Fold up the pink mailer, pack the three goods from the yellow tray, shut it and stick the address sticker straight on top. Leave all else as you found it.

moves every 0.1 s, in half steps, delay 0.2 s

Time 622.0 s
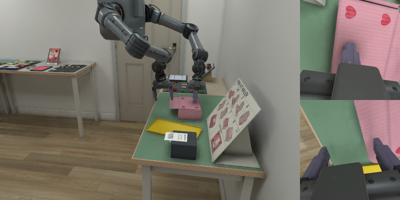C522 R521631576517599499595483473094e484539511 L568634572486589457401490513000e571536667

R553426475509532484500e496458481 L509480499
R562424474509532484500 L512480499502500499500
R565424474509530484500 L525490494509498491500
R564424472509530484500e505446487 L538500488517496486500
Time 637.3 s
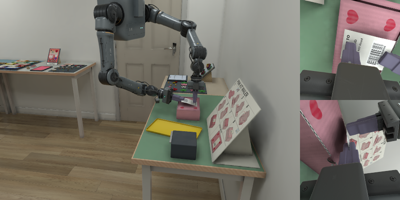C522 R551631571590513458512401494000e440588558 L567634568498599487401500517000e563530642

R497494500
hold
R498498501500500500500
R500500500 L499508498
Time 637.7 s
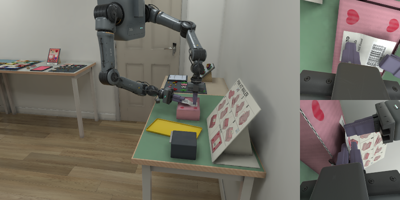C522 R552631571590514458513401494014e440588558 L567636568497599487402499518000e562531641

R494500502
R468498513 L499508498497500500500
R441496527e454500510
R426496534e434498524
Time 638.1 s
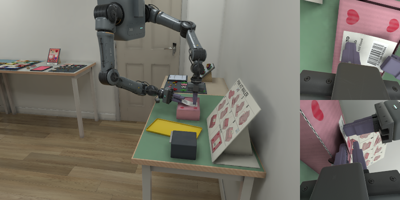C522 R551631572590514458513401494014e439588558 L568636568497599488402499518000e562531640

R431496531e431498531
R458498517e456498521
R486498505
hold
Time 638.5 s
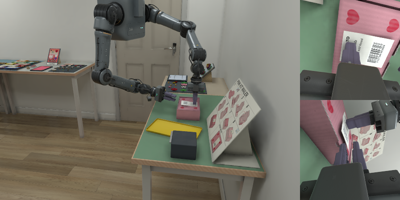C522 R537630578590514458513401494014e427588562 L568636568498599487402500518000e562531641

hold
L496496501
L487486502
L466488504
